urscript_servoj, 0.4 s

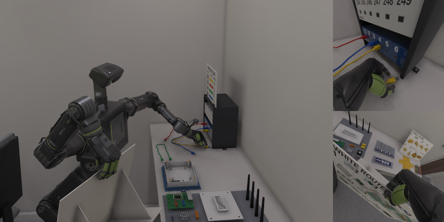R joints 159 77 -114 66 90 -115 -13, 321 -591 374, -27 1 -96, 96 0 -27, 0, tips 15 36 124, 19 49 125, 4 49 124, -12 46 121, -28 48 109. L joints 58 83 -84 116 20 -71 155, 461 484 18, 61 -5 -79, -7 -100 0, 18, tips 15 -24 124, 15 -70 126, 6 -44 74, -10 -40 66, -21 -39 60. Torso joints 347. Base. Camera 789 -1472 905, -27 91 -32, 96 28 -2
servoj([2.7686, 1.3430, -1.9853, 1.1460, 1.5685, -2.0040, -0.2299]) # right
rq_move(255) # right
set_thumb([0.015, 0.036, 0.124]) # right
set_index([0.019, 0.049, 0.125]) # right
set_middle([0.004, 0.049, 0.124]) # right
set_ring([-0.012, 0.046, 0.121]) # right
set_little([-0.028, 0.048, 0.109]) # right
servoj([1.0163, 1.4475, -1.4727, 2.0196, 0.3520, -1.2344, 2.6979]) # left
rq_move(208) # left
set_thumb([0.015, -0.024, 0.124]) # left
set_index([0.015, -0.070, 0.126]) # left
set_middle([0.006, -0.044, 0.074]) # left
set_ring([-0.010, -0.040, 0.066]) # left
set_little([-0.021, -0.039, 0.060]) # left
set_torso([0.347])
set_base([0.000, 0.000, 0.0000])

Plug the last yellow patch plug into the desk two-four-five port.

servoj([2.7685, 1.3404, -1.9852, 1.1436, 1.5688, -2.0052, -0.2303]) # right
set_thumb([0.014, 0.059, 0.114]) # right
set_index([0.020, 0.032, 0.117]) # right
set_middle([0.004, 0.046, 0.122]) # right
set_ring([-0.012, 0.043, 0.120]) # right
servoj([1.0104, 1.4454, -1.4756, 2.0178, 0.3458, -1.2320, 2.7056]) # left
rq_move(209) # left
set_index([0.015, -0.069, 0.126]) # left
set_ring([-0.010, -0.041, 0.065]) # left
set_little([-0.022, -0.039, 0.059]) # left
